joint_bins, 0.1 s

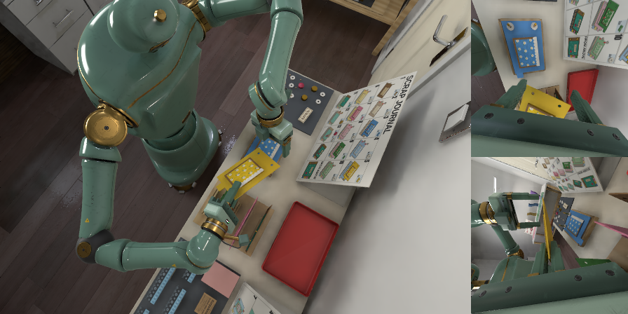R joints 73 65 -54 101 -53 76 147, 509 -186 196, -4 97 -23, 48 -18 -86, 7. L joints 138 10 -104 92 -98 87 -54, 540 -23 215, 27 -10 -96, 92 -28 29, 87. Torso joints 186. Base. Camera 577 -314 920, -16 27 -95, 87 50 0

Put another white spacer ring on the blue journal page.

128 126 127 127 129 125 135 1 129 119 131 130 123 123 134 207 128 128 128 128
